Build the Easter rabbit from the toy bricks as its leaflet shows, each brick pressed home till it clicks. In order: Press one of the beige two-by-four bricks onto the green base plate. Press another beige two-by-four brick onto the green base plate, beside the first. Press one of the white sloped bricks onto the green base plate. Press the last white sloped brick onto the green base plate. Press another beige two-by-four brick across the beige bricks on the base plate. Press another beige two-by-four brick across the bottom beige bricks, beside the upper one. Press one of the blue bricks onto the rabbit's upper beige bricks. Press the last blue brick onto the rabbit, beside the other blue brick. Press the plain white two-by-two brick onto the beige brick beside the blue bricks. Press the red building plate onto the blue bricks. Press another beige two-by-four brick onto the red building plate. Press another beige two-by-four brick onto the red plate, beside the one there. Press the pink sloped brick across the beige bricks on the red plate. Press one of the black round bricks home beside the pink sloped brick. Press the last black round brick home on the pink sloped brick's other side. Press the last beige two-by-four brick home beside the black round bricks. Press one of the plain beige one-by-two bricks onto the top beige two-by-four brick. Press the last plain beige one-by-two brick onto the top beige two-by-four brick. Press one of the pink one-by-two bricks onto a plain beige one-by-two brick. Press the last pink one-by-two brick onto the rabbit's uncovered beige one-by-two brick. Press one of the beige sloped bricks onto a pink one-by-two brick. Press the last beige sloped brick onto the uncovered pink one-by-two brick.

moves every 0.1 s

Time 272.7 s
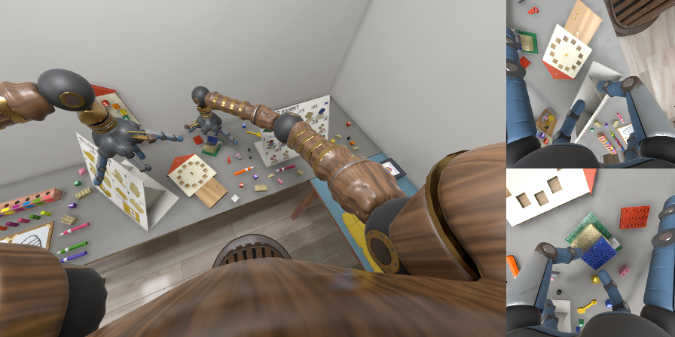C561 R442692404498600500528501596049t500466679i645500659m500535679r359500662e533612350 L402629325501600500562500422039t500529679i646500658m500470679r356500659e333548250

R513485472500493500500t500505500m500496500e524505503 L477499494e498499479
R517490464500488499500t500504500m500496500e529509501 L480499495
R518494461500485499500t500501500m500499500e528511499 L485499496
R517497461499483500500t500506497i499500501m500491496r497500497e525511497 L488499497
R517499461499482499500t500501500i500500499m500499500r495500496e523510496 L493499498
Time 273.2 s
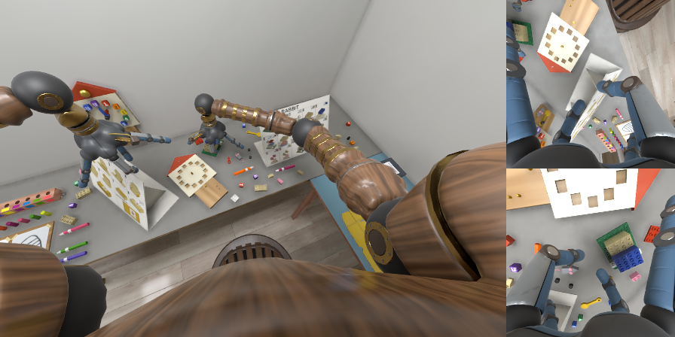C561 R451687385498600501502499600036t500473677i646500658m500528677r359500662e550618351 L392629323501600500562500422039t500529679i646500658m500470679r356500659e331548240

R517499460499482499500t500504499i499500501m500494498r496500496e521509496
R517499460499483499500t500509496i496500503m500486494r500500499e520508496
R517499461499483499500t500498501i503500497m500501502r496500496e519506496
R517500460499482499500r497500497e518506496
R517500460499482499500r493500493e517505496
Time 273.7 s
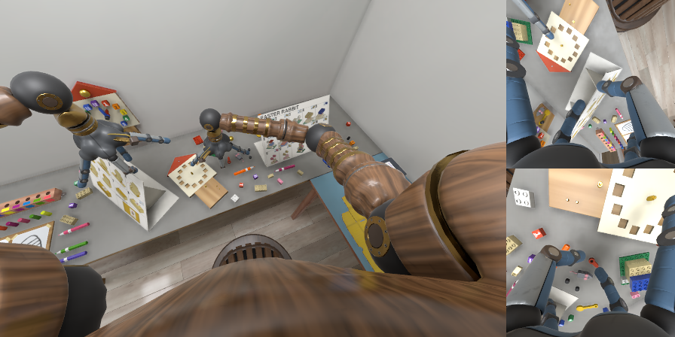C561 R460687363499600501469499595035t500472678i645500658m500527678r361500663e563622349 L392629323501600500562500422039t500529679i646500658m500470679r356500659e331547239

R517500460499482499500m500504501e516504496
R517500461499482499500e515503496
R517500461499482499500e514502497
R517500461499483499500e513502497
R517501461499483499500e512501498
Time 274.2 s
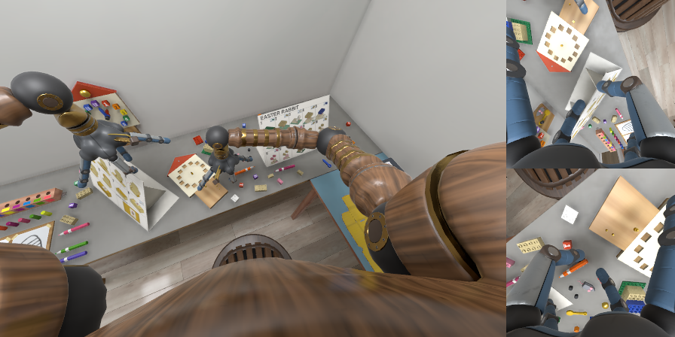C561 R469687342499600501439499579039t500471679i646500657m500529679r360500663e573624347 L392629323501600500562500422039t500529679i646500658m500470679r356500659e331548239

R517501461499483499500e510500498
R516502464499485499500e509501498
R514502468499488499500e507501498
R512503472499492499500e505503497
R510505477499496500500e504505495
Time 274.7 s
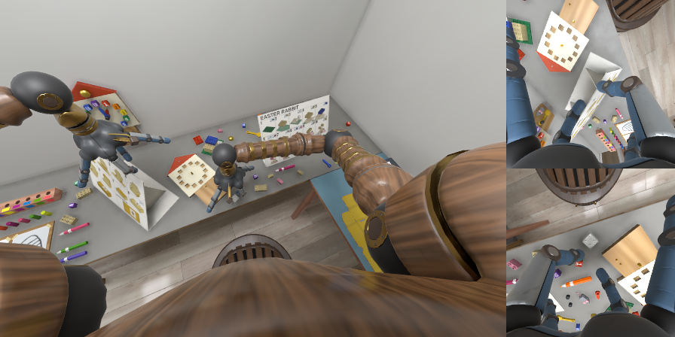C561 R477689325500600500423500563039t500471679i646500657m500529679r360500663e579625345 L392629323500600500562500422039t500529679i646500658m500470679r356500659e331548239

R506510486e503505496
R503512495e500504497
R502508499e499503498
R501502499
hold
hold
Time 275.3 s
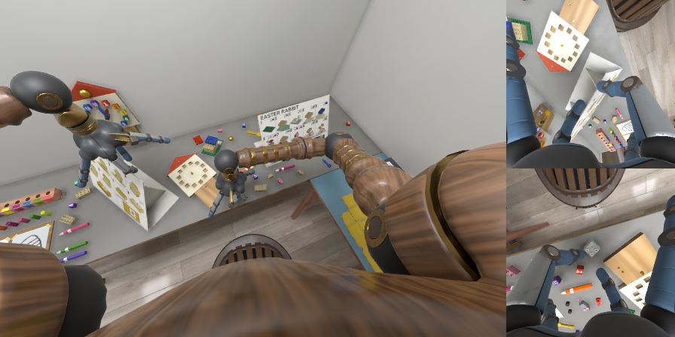C561 R478692322500600500423500563039t500471679i646500657m500529679r360500663e580627344 L392629323500600500562500422039t500529679i646500658m500470679r356500659e331547240

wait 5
R501500500
hold
hold
hold
R502507500501500499500
R502516501502500498500
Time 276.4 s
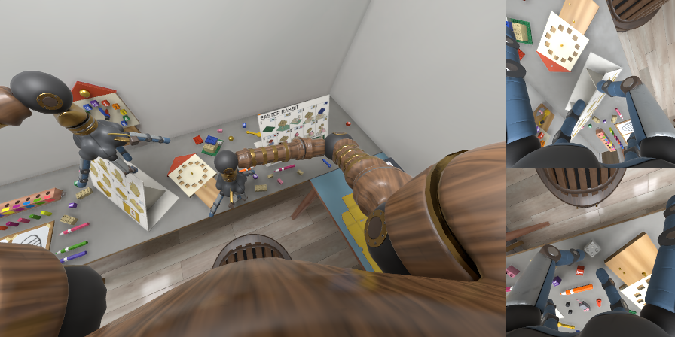C561 R478695323501600501423501563039t500471679i646500657m500529679r360500663e580627344 L392629323500600500562500422039t500529679i646500658m500470679r356500659e331547240

R501521500503500498500
R501523499503501498500
R500522499
R501519499501500500500
R501514499
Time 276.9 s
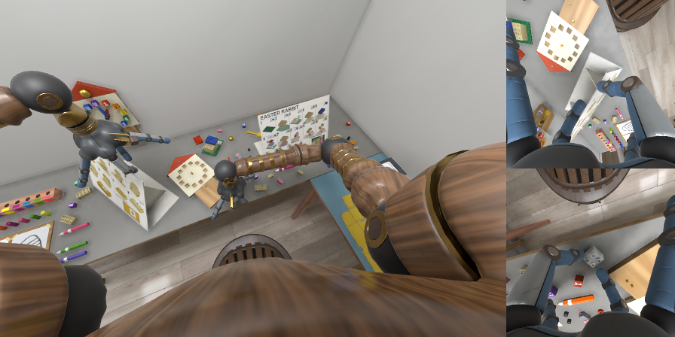C561 R479707323504600504423500564039t500471679i646500657m500529679r360500663e578631341 L392629323500600500562500422039t500529679i646500658m500470679r356500659e331547240

R501510499
R501505499
R501501499
hold
Rt500503500m500498500
Rt500508500m500492500
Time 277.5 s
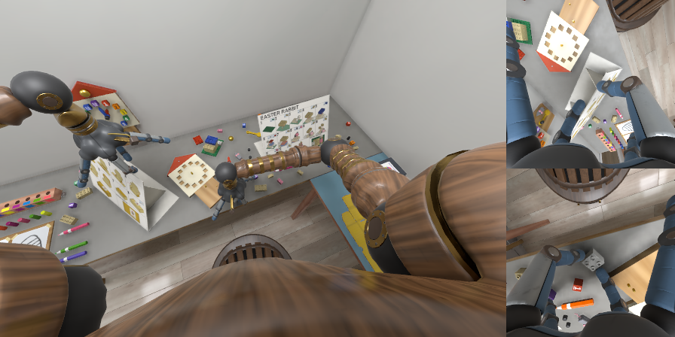C561 R478709323503600504423500564036t500473679i646500657m500528679r360500663e578632340 L392629323500600500562500422039t500529679i646500658m500470679r356500659e331547240

Rt500502499m500497499r494500495
Rt500511494i495500504m500483492r497500497
Rt500506497i499500501m500492496r496500496
Rt500516493i495500505m500479490r501500500
Rt500525486i492500506m500467479r508500506
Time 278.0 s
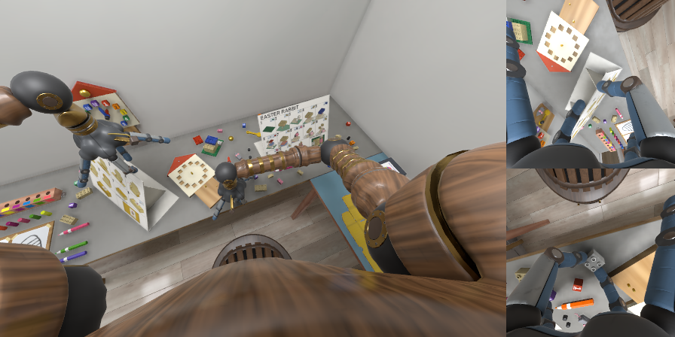C561 R478709323503600504423500564026t500478678i643500660m500523678r358500660e578632340 L392629323500600500562500422039t500529679i646500658m500470679r356500659e331547240

Rt500527483i492500506m500463474r508500506
Ri492500506m500462474r508500506
R501501499t500525484i492500505r508500505
R501503499i492500505r508500505e498498502
Ri492500505r508500505
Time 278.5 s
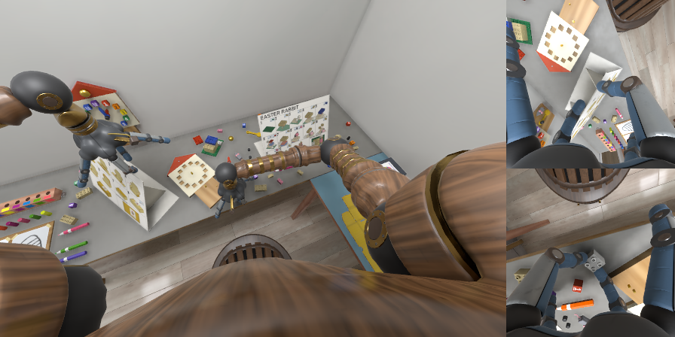C561 R478709323503600504423500564025t500479677i629500670m500523678r371500669e578632341 L392629323500600500562500422039t500529679i646500658m500470679r356500659e331547240

Ri492500505m500463474r508500505
Ri491500505r508500504
Ri492500504r508500504
Ri494500503r507500504
Ri495500502r505500503
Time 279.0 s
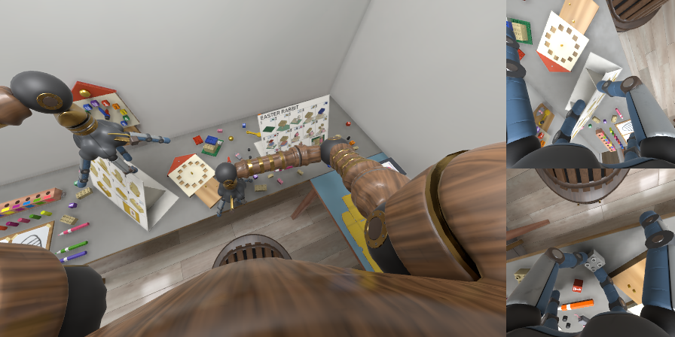C561 R478709323503600504423500564025t500479677i618500676m500523678r382500676e578631341 L392629323500600500562500422039t500529679i646500658m500470679r356500659e331547240

hold
hold
R501499500
R501497500
R501491499
R500485500
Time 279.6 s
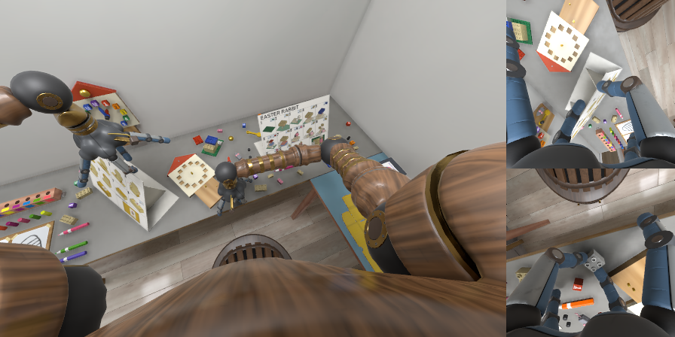C561 R478708323503600504423500564025t500479677i615500677m500523678r384500677e578631341 L392629323500600500562500422039t500529679i646500658m500470679r356500659e331547240

R498481505
R494479512
R488481522500498500500
R482485531500496500500e483483514
R479487537500494500500e480480516
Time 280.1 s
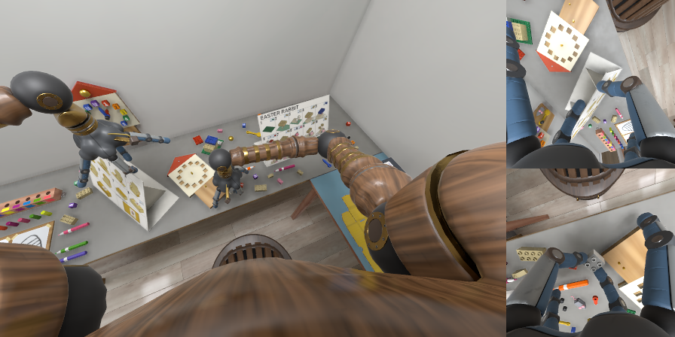C561 R474698331503600504422500562025t500479677i615500677m500523678r384500677e573625346 L392629323500600500562500422039t500529679i646500658m500470679r356500659e331547240

R477488541500493500500e479481515
R476489542500492500500e478482513
R477490541500492501500e477482512 L502499499
R477491542501493501500e477482511
R476491542501493501500e474484509
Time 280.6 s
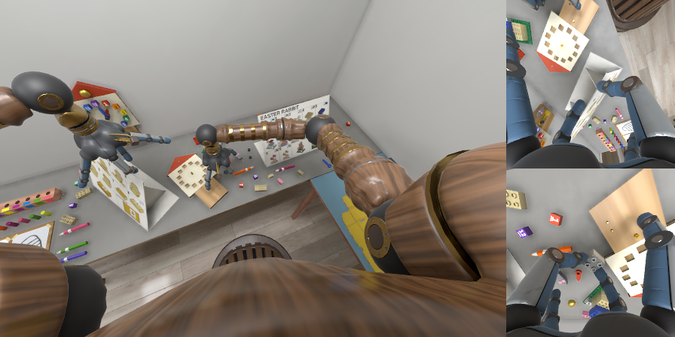C561 R459692356503600504413501549025t500479677i615500677m500523678r384500677e560615353 L392629323500600500562500422039t500529679i646500658m500470679r356500659e331548240

R476491542501493501500e473483508
R477492541501493501500e472483507
R478492540501493500500e471484505
R478492539501493501500e470484504
R480493535501494501500
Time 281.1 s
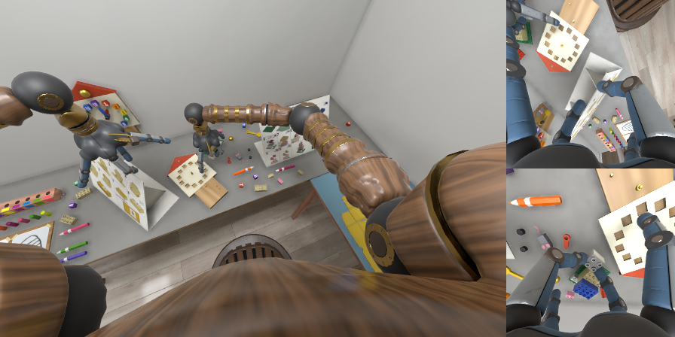C561 R444688378503600503407502537025t500479677i615500677m500523678r384500677e545605356 L392629323500600500562500422039t500529679i646500658m500470679r356500659e331547239

R483494533501495501500
R485497528501495501500
R487498525501497500500
R490501520501498500500
R492505515
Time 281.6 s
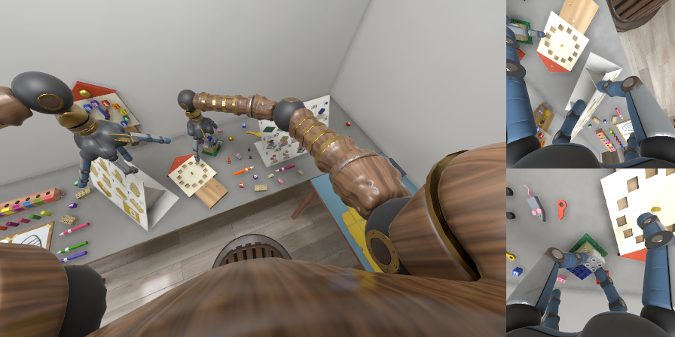C561 R435687394503600503404502529025t500479677i615500677m500523678r384500677e531601355 L392629323500600500562500422039t500529679i646500658m500470679r356500659e331547239

R497509507
R501510501
R502507499
hold
hold
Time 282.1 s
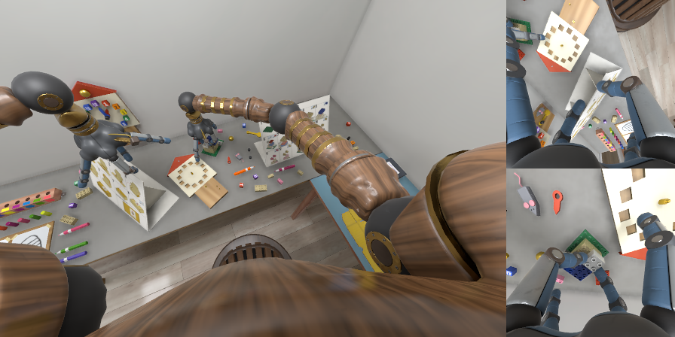C561 R434691396502600504404501529025t500479677i615500677m500523678r384500677e528602353 L393629323500600500562500422039t500529679i646500658m500470679r356500659e331547239

hold
hold
hold
hold
R502503499499500501500
R502507499498501502500
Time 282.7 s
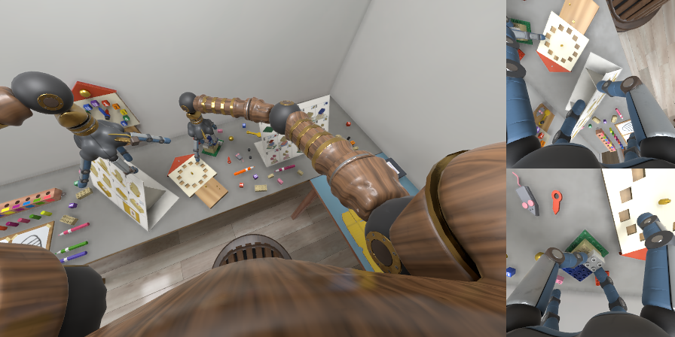C561 R434692396501600503404501529025t500479677i615500677m500523678r384500677e528603353 L392629323500600500562500422039t500529679i646500658m500470679r356500659e331547239

R502509499
R502509499499500502500e496502499
R502507499
R502504499
R501503499
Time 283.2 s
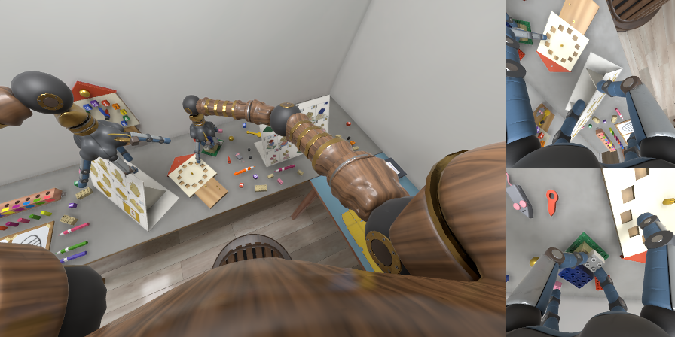C561 R434696396500600501405499530025t500479677i615500677m500523678r384500677e529604353 L392629323500600500562500422039t500529679i646500658m500470679r356500659e331547239

R501502499
R501502499
R501502499500500500500
R501502499
R501504499
